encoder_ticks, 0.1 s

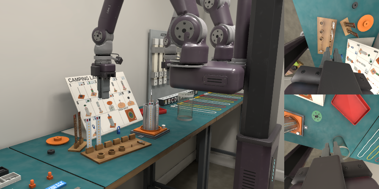R joints 18 22 31 103 0 25 -48, 389 -296 217, -1 1 -100, 50 -87 -1, 14. L joints 11 17 33 109 2 21 64, 377 247 222, 0 -1 -100, 97 -23 0, 14. Torso joints 816. Base. Camera -304 978 407, 56 -81 -18, -82 -57 2
2256,2294,2404,3222,2053,2327,1497,14,2170,2246,2420,3287,2067,2286,2779,14,816,0,0,2048

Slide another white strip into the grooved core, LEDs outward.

2256,2294,2404,3222,2052,2327,1497,14,2216,2283,2429,3260,2044,2265,2788,14,816,0,0,2048
